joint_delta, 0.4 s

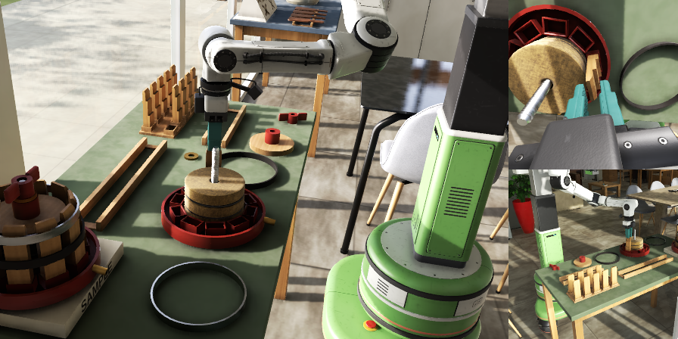R joints -114 60 90 92 -60 -91 6, 551 405 158, 0 0 -100, 28 -96 0, 20. Torso joints 582. Base. Camera 291 1507 692, 13 -88 -47, -98 -18 7

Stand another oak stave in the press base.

R569488475574508442292504 B500500500
